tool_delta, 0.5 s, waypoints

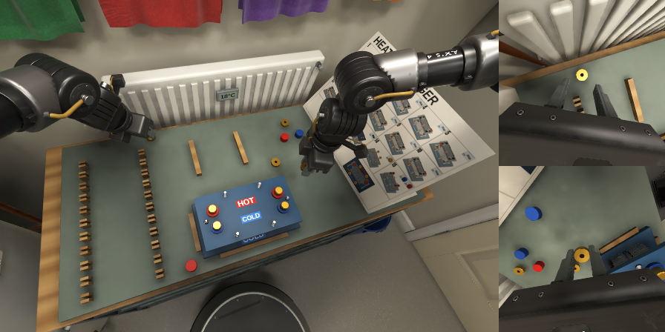R 220 548 307, -1 100 0, -9 0 -100, 26. L -232 553 390, 8 92 39, 98 0 -20, 46. Base. Camera 638, 10 87 48, 99 -12 0

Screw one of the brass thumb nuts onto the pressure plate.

R447605430499501521474 L500500500 B500500500
